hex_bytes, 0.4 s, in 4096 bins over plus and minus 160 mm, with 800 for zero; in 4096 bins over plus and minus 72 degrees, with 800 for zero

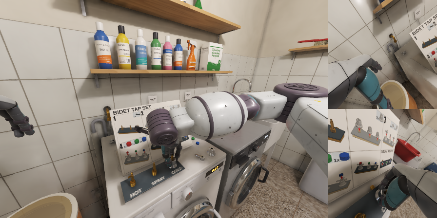R 32 373 399, -1 100 0, 52 0 85, 22, tips 16 35 153, 31 75 154, 6 80 155. L -400 171 236, 0 100 0, 42 0 -91, 119, tips 22 14 152, 30 -130 154, 6 -130 154. Base. Head -25 18. Camera 433, 0 31 95, 100 0 0

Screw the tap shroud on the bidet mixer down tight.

800800800800800800CDE76E6D385880F8768267FC88982E800800800800800800000800800800800800800800800800800800800800800
